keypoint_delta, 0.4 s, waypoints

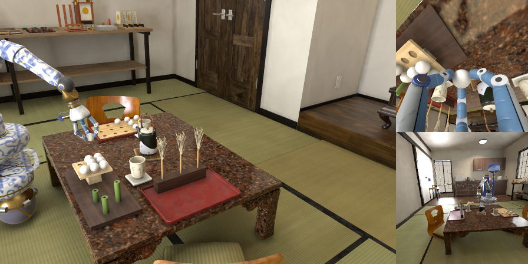R -496 606 1308, 30 96 0, 46 -14 88, 34, tips 0 -26 146, 21 12 147, -22 12 147. Base. Camera 1099, 1 40 91, 100 -2 0

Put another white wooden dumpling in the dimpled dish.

R497505382502497504500500471t500503499i496498499m505498498 B500500500
